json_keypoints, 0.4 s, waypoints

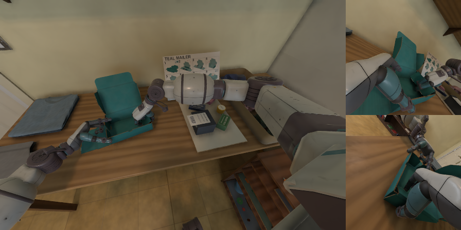R 683 -61 25, 19 -9 -98, 3 100 -8, 32, tips 21 18 154, 23 87 153, 9 55 91. L 674 136 77, -8 -94 -33, -98 13 -13, 78, tips 22 10 153, 21 -123 155, 8 -54 93. Base. Camera 213 -33 592, 60 -27 -75, -42 -91 0
{"right": {"points": [660.3, -50.2, 142.1, 682.0, -86.6, 26.9, 683.6, -35.1, 22.5], "thumb": [21.0, 18.4, 153.7], "index": [22.6, 86.6, 152.7], "middle": [8.9, 54.6, 90.5]}, "left": {"points": [683.0, 248.4, 117.1, 625.3, 141.8, 71.2, 721.8, 129.3, 83.6], "thumb": [21.9, 9.5, 153.0], "index": [21.0, -123.3, 154.6], "middle": [8.4, -54.5, 92.8]}, "base": [0.0, 0.0, 0.000]}

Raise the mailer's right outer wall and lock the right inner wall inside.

{"right": {"points": [661.0, -49.3, 121.0, 680.9, -87.8, 6.5, 682.3, -39.9, 0.8], "thumb": [21.4, 25.7, 152.7], "index": [21.5, 92.6, 154.4], "middle": [8.8, 54.5, 90.8]}, "left": {"points": [692.4, 245.9, 104.1, 631.1, 139.4, 65.1, 724.7, 127.2, 65.4], "thumb": [21.0, 5.8, 152.9], "index": [21.6, -122.6, 154.6], "middle": [8.1, -54.2, 93.4]}}
